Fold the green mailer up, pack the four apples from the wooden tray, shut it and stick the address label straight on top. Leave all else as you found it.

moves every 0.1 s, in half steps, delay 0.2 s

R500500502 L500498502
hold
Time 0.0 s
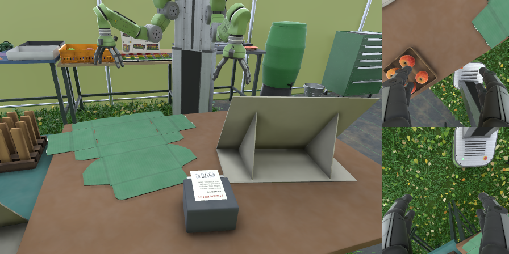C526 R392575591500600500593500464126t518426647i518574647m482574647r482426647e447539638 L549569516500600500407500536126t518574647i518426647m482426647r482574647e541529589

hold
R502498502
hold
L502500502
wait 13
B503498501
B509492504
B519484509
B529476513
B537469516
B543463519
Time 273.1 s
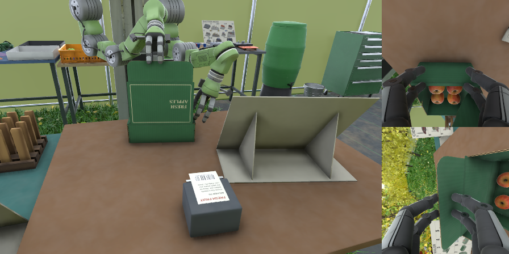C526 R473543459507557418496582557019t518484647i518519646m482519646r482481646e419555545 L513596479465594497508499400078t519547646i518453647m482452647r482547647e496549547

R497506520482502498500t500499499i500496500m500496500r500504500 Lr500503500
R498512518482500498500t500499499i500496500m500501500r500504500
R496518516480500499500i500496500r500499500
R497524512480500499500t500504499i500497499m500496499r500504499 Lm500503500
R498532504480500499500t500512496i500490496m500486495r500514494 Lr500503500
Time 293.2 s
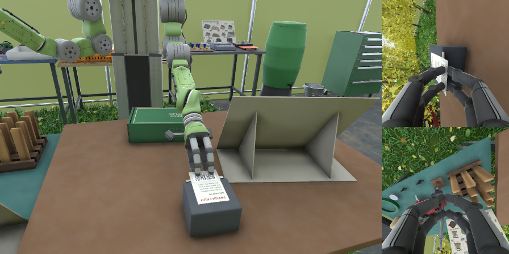C526 R319565466495594466599500486000t518493646i518506646m482507646r482494646e362549537 L512597385517547413491588546000t519507646i518493647m482493647r482507647e490546513

hold
Lt500493497
hold
hold
L499496504
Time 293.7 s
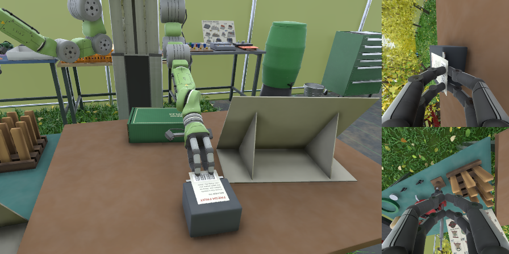C526 R318565466495594466599500486000t518493646i518506646m482507646r482494646e362549537 L512598385517547413491588546000t519507646i518494647m482494646r482506647e490546513

L499486504e499502504
L499474504e499506508
Re498500498 L499464506e499510510
L499446506
L499436506
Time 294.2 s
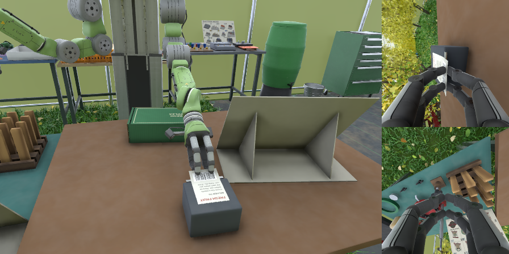C526 R319565466495594466599500486000t518493646i518506646m482507646r482494646e362549537 L512595385517547414491588546000t519507646i518495646m482494646r482506646e489548514

L501426504
L501428504
Rt500502499 L502444502
L500474502
hold
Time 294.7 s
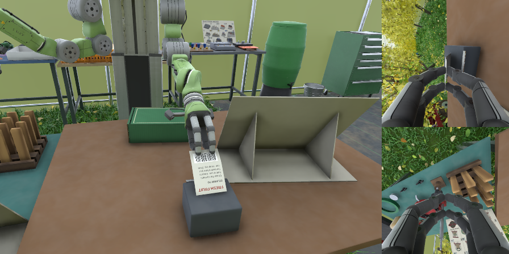C526 R318565466495594466599500486000t518493646i518506646m482507646r482494646e362549537 L512578386517547413491588546000t519507646i518495646m482494646r482506646e489543517

Rr500504499
hold
hold
L474460529i500512494e488510529
L448420558e475510555
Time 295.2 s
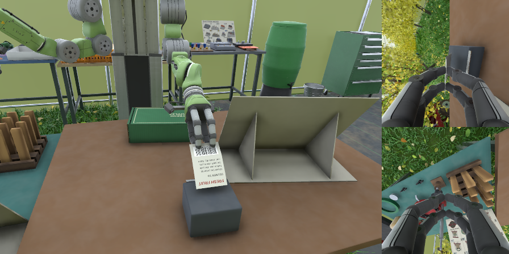C526 R319565466495594466599500486000t518493646i518506646m482507646r482494646e362549537 L512577386517547413491588546000t519507646i518495646m482494646r482506646e489543517

L434398572e472504563
L435398570
L435402568
L437402567
L437402567
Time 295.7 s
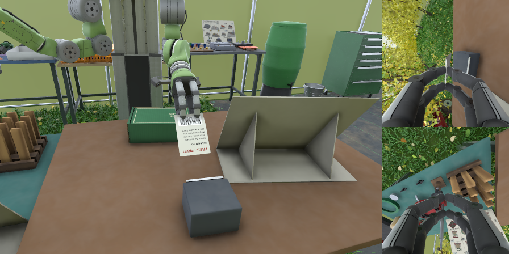C526 R318565466495594466599500486000t518493646i518506646m482507646r482494646e362549537 L497554402517547413492588546000t519507646i518495646m482494646r482506646e482543532

L442408563
L462440544
L486476518
hold
hold
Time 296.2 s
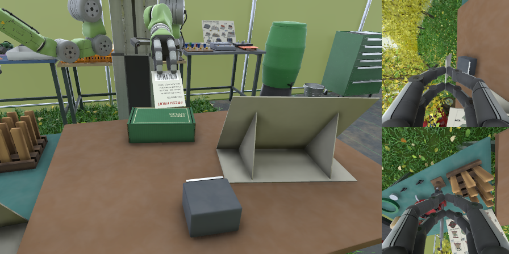C526 R318565466495594466599500486000t518493646i518506646m482507646r482494646e362549537 L485537415517547413491588546000t519507646i518495646m482494646r482506646e479544537

hold
hold
B499501503
B497502512
Ri500497499 B493503525
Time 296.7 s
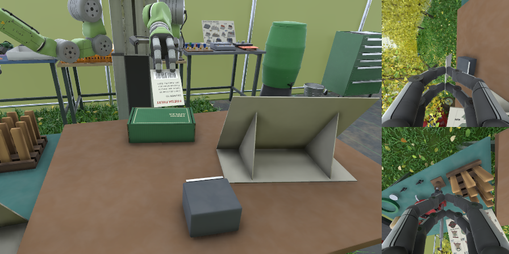C526 R319565466495594466599500486000t518493646i518506646m482507646r482494646e362549537 L485537414517547413491588546000t519507646i518495646m482494646r482506646e479544537

B488505539
B484507551
Ri500497498r500503498 B481509561
B479509569
B478510574
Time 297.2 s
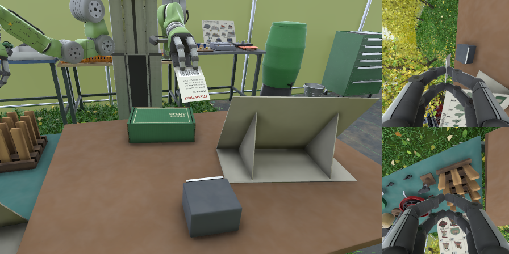C526 R336565458499594466600500499000t518493646i518506646m482507646r482494646e372549534 L508537428528547416485588545000t519507646i518495646m482494646r482506646e488544551

B477510578
B476510579
B476509577
B478509571
Rt500502499 B481509564
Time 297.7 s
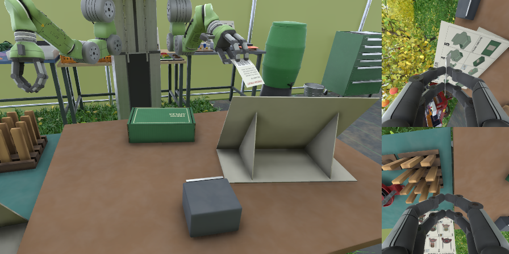C526 R378565450509594467597500526000t518493646i518506646m482507646r482494646e392549533 L552537468550547427474588539000t519507646i518495646m482494646r482506646e498544581

B483508556
B486506545
B490504532
B495502518
Ri500496499
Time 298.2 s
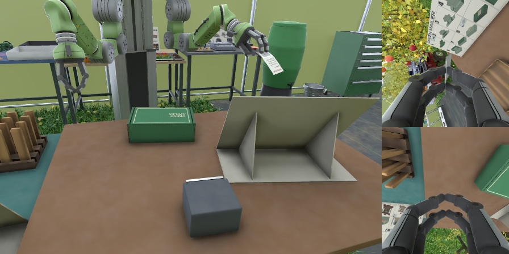C526 R411565452515594469589500546000t518493646i518506646m482507646r482494646e405549535 L577537507564547439466588533000t519507646i518495646m482494646r482506646e500544602

hold
hold
hold
hold
hold
